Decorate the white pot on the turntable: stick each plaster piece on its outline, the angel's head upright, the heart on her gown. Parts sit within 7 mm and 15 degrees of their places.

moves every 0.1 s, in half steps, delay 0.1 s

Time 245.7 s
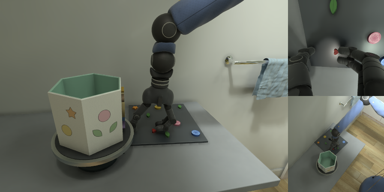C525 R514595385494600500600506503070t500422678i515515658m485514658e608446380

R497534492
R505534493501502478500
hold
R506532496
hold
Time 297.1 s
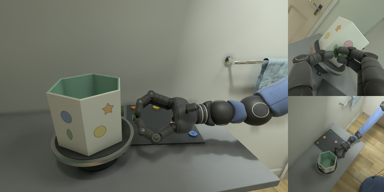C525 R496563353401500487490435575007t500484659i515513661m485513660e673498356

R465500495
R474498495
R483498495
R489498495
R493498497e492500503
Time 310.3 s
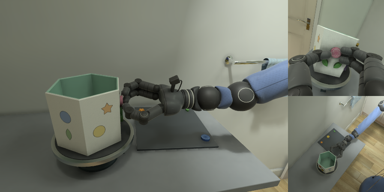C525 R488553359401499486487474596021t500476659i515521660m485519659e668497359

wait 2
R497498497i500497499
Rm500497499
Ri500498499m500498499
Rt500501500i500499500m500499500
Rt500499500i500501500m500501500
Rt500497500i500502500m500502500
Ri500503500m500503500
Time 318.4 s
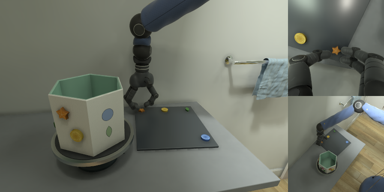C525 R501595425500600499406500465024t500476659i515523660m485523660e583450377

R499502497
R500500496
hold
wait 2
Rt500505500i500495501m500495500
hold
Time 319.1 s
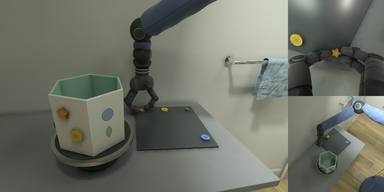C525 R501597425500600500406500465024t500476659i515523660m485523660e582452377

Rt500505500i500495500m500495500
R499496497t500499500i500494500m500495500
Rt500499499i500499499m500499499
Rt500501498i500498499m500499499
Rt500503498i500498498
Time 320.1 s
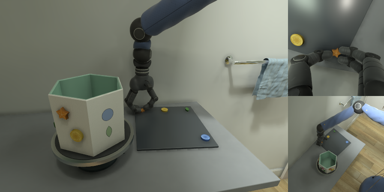C525 R501597425500600500406499465015t500479659i515517660m485517660e582452377

R500476496i500496498
R501464492497500501500t500504498m500497499
R502446475491500511500e542474510
R503430449481498524500e589472517
R506420428474498534500e625480520
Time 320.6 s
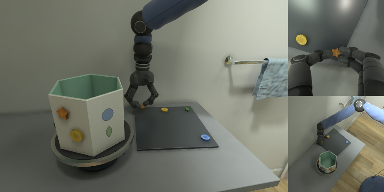C525 R501590423497600497406496465015t500479659i515517660m485516660e587447378

R504418412469500541500t500505497i500495498m500496498e642496515
R499420403467500545500
R495424397468502547500
R492428394469504550500
R492432389469506554500e656568473
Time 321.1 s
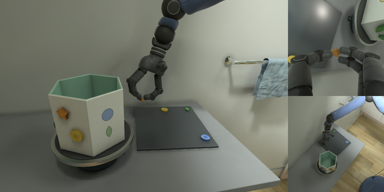C525 R501570401463589474415456470015t500479659i515517660m485516660e624445380

R493436392471508560500e651574464
R496442400474512563500
R497452413477514562500e621584453
R500466430482514560500e600582452
R500474445486514557500
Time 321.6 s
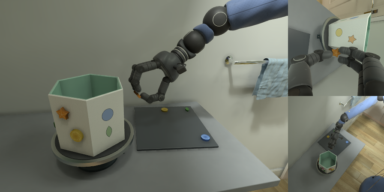C525 R498554375424554463446417490015t500479659i515517660m485516660e661462371

R503484460491516555500
R505492469494518554500
R505498478496516549500
R502500486498514543500
R495502491500510529500
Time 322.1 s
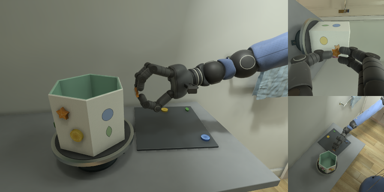C525 R499549366405512472487401501015t500479659i515517660m485516660e675482361

R492502494501506513500
R492500494
R495498496
hold
R499498497
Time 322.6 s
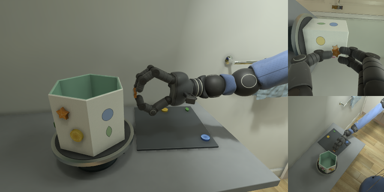C525 R497549365403500476500400501015t500479659i515517660m485516660e675490358

Rt500504498i500496498m500497498
hold
hold
hold
R483498495499500502500m500497499e482504507
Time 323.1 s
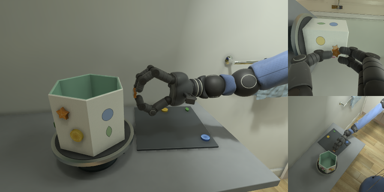C525 R497549365403500476500400501015t500479659i515517660m485516660e675490358

R466498494e469512510
R458498492e465516511
R465500491502500501500
R475498491
R485498494
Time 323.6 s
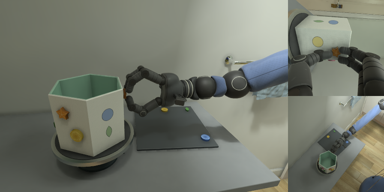C525 R489549363403499476501400501015t500479659i515517660m485516660e668492361

R491496496500500500500
R492496494
hold
hold
Rt500505498m500496498
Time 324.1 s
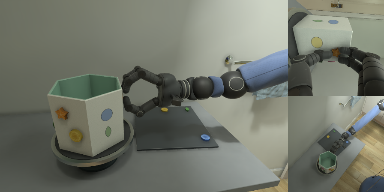C525 R487549363403499476501400501015t500479659i515517660m485516660e666493361

Ri500495498
Rt500504498i500496498m500497498
Rt500501499i500499499m500499499
Rt500499500i500501500m500501500
Rt500498500i500503500m500503500
Rt500496500i500504500m500504500
R499498497t500495500i500505500m500505500
Rt500495500i500507500m500507500
hold
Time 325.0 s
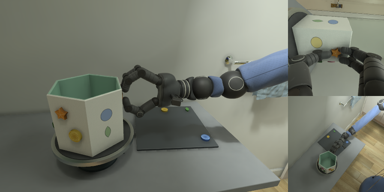C525 R487549363403498476501400501022t500475659i515521660m485520660e666493361

R499498497
hold
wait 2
R501498498
R513498501499500497500
R524498504497498492500
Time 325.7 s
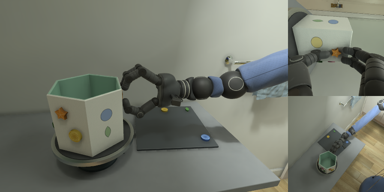C525 R487549363403498476501400501031t500472659i515526660m485525660e666493361

R524500511492498474500
R518506519486496457500
R522518538481498444500e502420525
R535534559482502437500e492412529
R545542577484506436500e481420529
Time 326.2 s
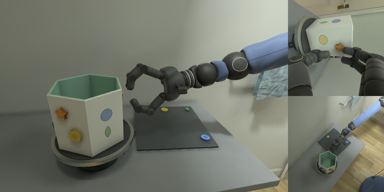C525 R493552368406522473475404511031t500472659i515526660m485525660e670481364

R549546587488508438500
R553548589491508441500
R552548591494510445500
R550550590495514447500e436456531
R550548590498516449500e430458530
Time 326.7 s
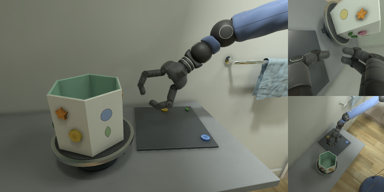C525 R507566391426563475433431525031t500472659i515526660m485525660e663465370

R549546592501518448500e422464529
R549546592502522446500e412470527
R547546591505526443500e394468527
R545542586509528440500
R536532571511530441500
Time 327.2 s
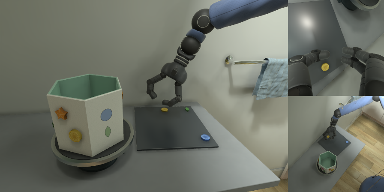C525 R521580415457589484415466541031t500472659i515526660m485525660e644456377

R525524553514532445500
R513512530514526454500
R501506512514520464500
R497504501509512480500
R497508497
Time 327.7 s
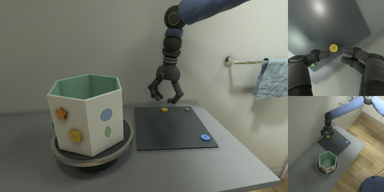C525 R528587429496600499420497560031t500472659i515526660m485525660e618452380

hold
R497502497
hold
hold
hold
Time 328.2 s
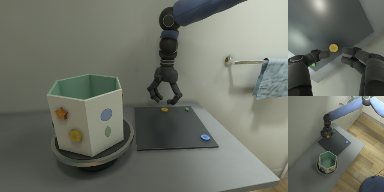C525 R528588429499600500421499561031t500472659i515526660m485525660e614453380

hold
R505510493
R509524489e490516502
R509534489499500497500
R503530493
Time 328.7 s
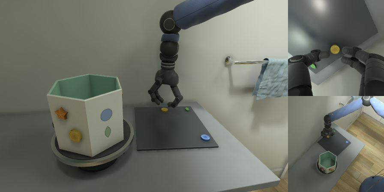C525 R529592427499600500421500561031t500472659i515526660m485525660e614454380

R501524494
R501516494
hold
R501498498
hold
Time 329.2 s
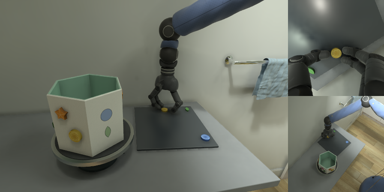C525 R530597427500600500421500561031t500472659i515526660m485525660e613457380

hold
R499498497
hold
Rt500506500i500495500m500496501
Rt500507500
Ri500495500m500495500
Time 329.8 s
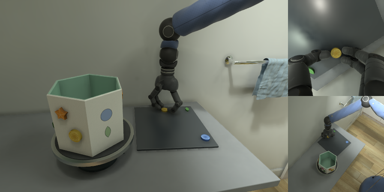C525 R530598427500600500421500561026t500475659i515524660m485524660e613457380

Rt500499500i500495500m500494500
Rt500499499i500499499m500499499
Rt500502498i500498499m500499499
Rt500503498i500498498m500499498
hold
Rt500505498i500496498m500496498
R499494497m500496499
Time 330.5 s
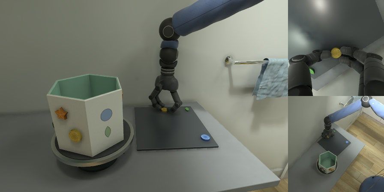C525 R530598427500600500421500561021t500476658i515521660m485520660e613457380

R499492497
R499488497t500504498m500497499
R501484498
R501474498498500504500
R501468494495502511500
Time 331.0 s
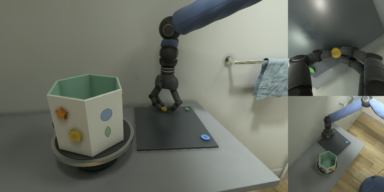C525 R530596427500600500421500561021t500476659i515521660m485520660e613456380

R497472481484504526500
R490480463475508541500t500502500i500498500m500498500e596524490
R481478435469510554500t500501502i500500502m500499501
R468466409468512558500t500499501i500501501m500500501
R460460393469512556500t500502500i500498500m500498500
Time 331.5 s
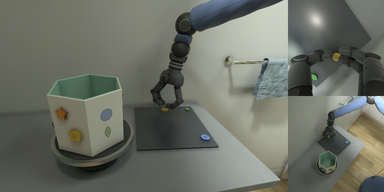C525 R527590420473595486426489566013t500481657i515517659m485517659e634459378

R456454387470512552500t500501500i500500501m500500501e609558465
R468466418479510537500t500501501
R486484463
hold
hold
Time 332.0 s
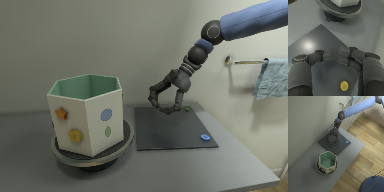C525 R518581398442577473437479575013t500482659i515517660m485517660e657469372

hold
hold
R504496506502502490500t500496500i500504500m500504500
R508498521504506476500t500491500i500509500m500509500
R519504552507510459500
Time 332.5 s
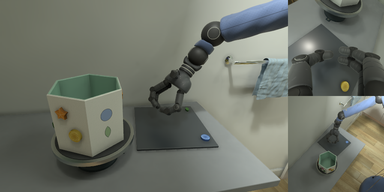C525 R519581399443577473438480576014t500481659i515518661m485517661e656469372

R530514581512512448500
R536516601520514441500e372452533
R538516602523516438500e356454528
R528508576526516446500e371462520
R516504544524512456500e393480510
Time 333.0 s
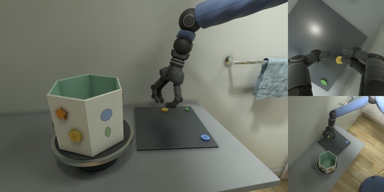C525 R527586421478597487442498581030t500473659i515526661m485525661e632458379

R508502517517506471500
R503506503
R503504499505502493500
hold
hold
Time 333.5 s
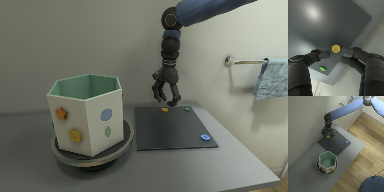C525 R530588427499600499447500585031t500472659i515526661m485526661e618456380

hold
R499512497
R501526498
R501536498500498500500
R501532498
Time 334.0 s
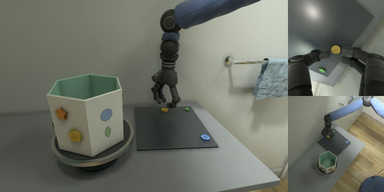C525 R530591427500600500447500585031t500472659i515526661m485526661e616457380

R500524496
R499512497
R499504497
hold
hold
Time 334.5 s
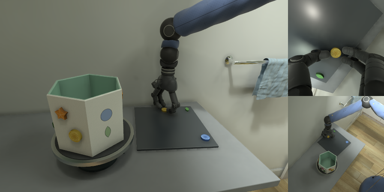C525 R530598427500600500446500584031t500472659i515526661m485526661e615461379

Rt500506500i500495500m500495500
hold
Rt500505500i500494500m500494500
Rt500503500i500494500m500495500
Rt500499499i500499499m500499499
Rt500501498i500498498m500498498
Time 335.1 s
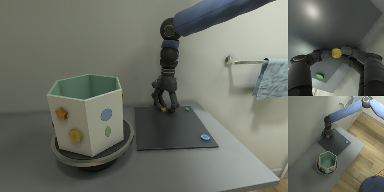C525 R530598427500600500446500584021t500477659i515521661m485521661e615461379

Rt500503497i500497497m500497497
Rt500504498
Rt500505498i500496499m500496499
hold
R499494497
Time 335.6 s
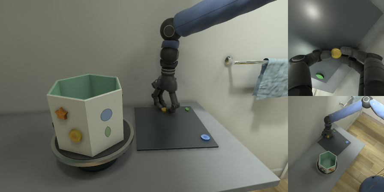C525 R530598427500600500446500584021t500476658i515521660m485520660e615461379

R499488497i500496498m500496498
R499482497
R498470495
R496460485499502502500e505480502
R486452459497504512500
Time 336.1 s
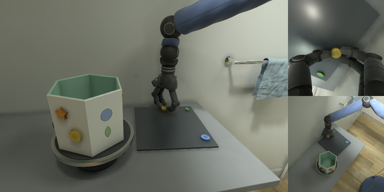C525 R530595427499600500446500584021t500477659i515521661m485520660e616460380

R475452432494506524500
R473458418489508539500e612502488
R471462417484508552500e633518480
R472464415481506564500e655540466
R470466415480502570500e656560453
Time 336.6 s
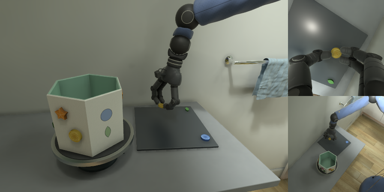C525 R523584411474597494452492587021t500477659i515521661m485520660e638457378

R470464415481500573500e642566447
R468468414482500571500e618572445
R469470416483500569500e597578444
R469470421483500567500e573578449
R470474423484500565500e552580453
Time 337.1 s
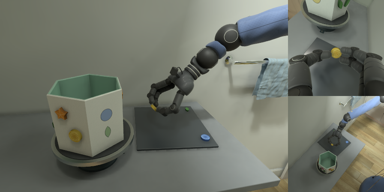C525 R513575389426565482461480590021t500477659i515521661m485520660e670472366

R471476426485500563500e532584457
R470476425486500562500
R465476417485500559500
R462476418488500552500
R466478428492502534500
